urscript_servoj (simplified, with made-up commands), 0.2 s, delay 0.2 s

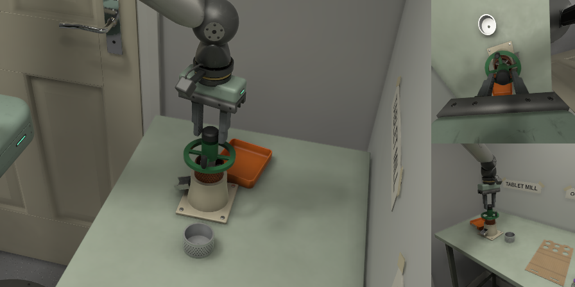R joints -3 29 8 93 -4 59 114, 574 82 174, 0 0 -100, -98 20 0, 40. Torso joints 537. Camera 770 -739 806, -17 77 -62, 97 25 4
servoj([-0.0509, 0.5010, 0.1373, 1.6232, -0.0782, 1.0257, 1.9850])
rq_move(162)
set_torso([0.537])

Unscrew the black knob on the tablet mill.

servoj([-0.0935, 0.4992, 0.0778, 1.6224, -0.0429, 1.0252, 2.2188])
